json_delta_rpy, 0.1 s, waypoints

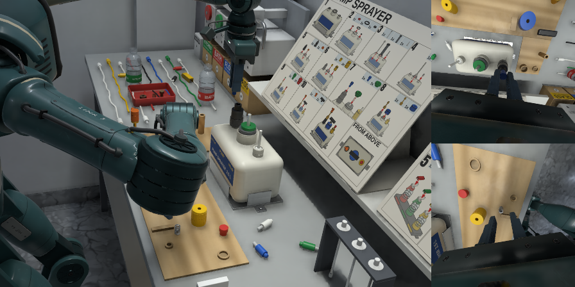R 355 -183 69, 0 0 -100, -92 -38 0, 30. L 564 43 231, -1 0 -100, 13 99 0, 15. Base. Camera 119 -933 689, 33 80 -50, 94 -35 7

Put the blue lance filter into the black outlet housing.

{"right": {"position": {"x": -0.3, "y": -0.3, "z": 0.6}}, "left": {"position": {"x": 19.2, "y": -0.8, "z": -15.9}, "rotation": {"roll": 0.2, "pitch": -1.1, "yaw": 0.1}, "grip": 0.08}, "base": {"forward": -0.7, "left": 0.1, "turn_left": 0.0}}
